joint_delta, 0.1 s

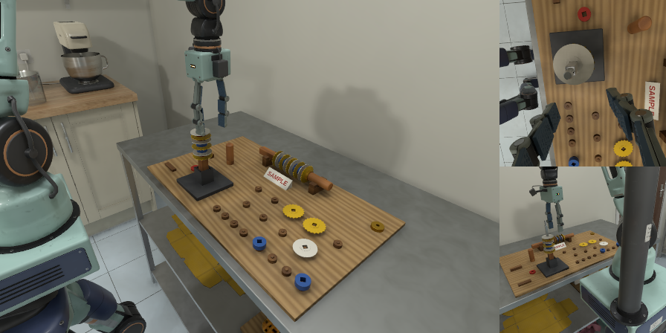R joints -42 15 -39 108 12 61 78, 453 71 229, 0 1 -100, 98 19 0, 67. Torso joints 394. Base. Camera 92 -548 510, 54 68 -50, 79 -62 1

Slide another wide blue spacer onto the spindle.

R554508486515505484443500 B500500500
